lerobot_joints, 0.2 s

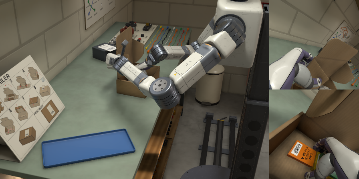R joints 24 21 -52 107 0 -85 59, 503 -67 857, 2 1 -100, 100 -10 1, 76, tips 14 1 124, 21 91 126, 4 91 125, -12 93 122, -28 94 107. L joints 47 39 -62 94 98 -20 35, 582 5 1029, -13 -93 -34, -99 15 -2, 35, tips 13 -13 124, 21 -64 126, 4 -64 126, -13 -63 122, -27 -65 109. Torso joints 773. Base. Camera 100 1541 1704, 22 -85 -47, -97 -26 1
{"right_j1.pos": 24.3, "right_j2.pos": 20.5, "right_j3.pos": -51.8, "right_j4.pos": 107.2, "right_j5.pos": 0.0, "right_j6.pos": -85.3, "right_j7.pos": 59.2, "right_grip.pos": 79, "right_thumb_x.pos": 13.7, "right_thumb_y.pos": 0.5, "right_thumb_z.pos": 123.7, "right_index_x.pos": 20.7, "right_index_y.pos": 91.1, "right_index_z.pos": 125.6, "right_middle_x.pos": 3.7, "right_middle_y.pos": 91.3, "right_middle_z.pos": 124.8, "right_ring_x.pos": -12.3, "right_ring_y.pos": 92.7, "right_ring_z.pos": 121.9, "right_little_x.pos": -27.6, "right_little_y.pos": 93.9, "right_little_z.pos": 107.5, "left_j1.pos": 46.6, "left_j2.pos": 39.3, "left_j3.pos": -62.0, "left_j4.pos": 94.1, "left_j5.pos": 97.7, "left_j6.pos": -19.9, "left_j7.pos": 35.2, "left_grip.pos": 37, "left_thumb_x.pos": 13.2, "left_thumb_y.pos": -13.4, "left_thumb_z.pos": 124.4, "left_index_x.pos": 20.6, "left_index_y.pos": -64.1, "left_index_z.pos": 125.6, "left_middle_x.pos": 4.3, "left_middle_y.pos": -63.7, "left_middle_z.pos": 125.6, "left_ring_x.pos": -12.8, "left_ring_y.pos": -63.0, "left_ring_z.pos": 121.6, "left_little_x.pos": -27.0, "left_little_y.pos": -65.2, "left_little_z.pos": 109.1, "t1.pos": 773.3, "forward.pos": 0.0, "left.pos": 0.0, "turn_left.pos": 0.0}

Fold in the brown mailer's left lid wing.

{"right_j1.pos": 23.6, "right_j2.pos": 20.8, "right_j3.pos": -52.4, "right_j4.pos": 106.3, "right_j5.pos": -0.8, "right_j6.pos": -84.1, "right_j7.pos": 59.7, "right_grip.pos": 77, "right_thumb_x.pos": 15.0, "right_thumb_y.pos": 3.6, "right_thumb_z.pos": 124.5, "right_index_x.pos": 20.7, "right_index_y.pos": 90.9, "right_index_z.pos": 125.5, "right_middle_x.pos": 3.7, "right_middle_y.pos": 91.8, "right_middle_z.pos": 125.5, "right_ring_x.pos": -12.3, "right_ring_y.pos": 92.8, "right_ring_z.pos": 121.8, "right_little_x.pos": -27.2, "right_little_y.pos": 94.3, "right_little_z.pos": 107.3, "left_j1.pos": 49.4, "left_j2.pos": 39.6, "left_j3.pos": -66.4, "left_j4.pos": 94.6, "left_j5.pos": 90.3, "left_j6.pos": -15.7, "left_j7.pos": 44.9, "left_grip.pos": 34, "left_thumb_x.pos": 15.1, "left_thumb_y.pos": -14.4, "left_thumb_z.pos": 124.6, "left_index_x.pos": 20.6, "left_index_y.pos": -65.2, "left_index_z.pos": 125.6, "left_middle_x.pos": 4.3, "left_middle_y.pos": -57.7, "left_middle_z.pos": 125.6, "left_ring_x.pos": -12.8, "left_ring_y.pos": -58.0, "left_ring_z.pos": 121.6, "left_little_x.pos": -27.5, "left_little_y.pos": -61.2, "left_little_z.pos": 109.1, "t1.pos": 771.9, "forward.pos": 0.0, "left.pos": -0.1, "turn_left.pos": 0.0}
